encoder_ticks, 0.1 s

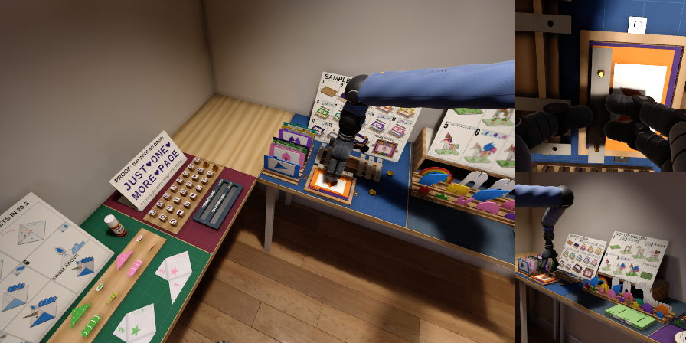R joints 92 34 -117 87 -65 2 -17, 826 -253 832, -1 -2 -100, -94 33 0, 12, tips 0 -20 158, 15 15 161, -15 15 161. Torso joints 775. Base. Camera 136 1 1588, 65 6 -75, 9 -100 0
3094,2435,713,3040,1311,2073,1852,12,0,-20,158,15,15,161,-15,15,161,775,0,0,2048

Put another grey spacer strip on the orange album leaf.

3086,2432,713,3034,1317,2069,1848,0,0,-16,157,15,12,160,-15,13,160,775,0,0,2048
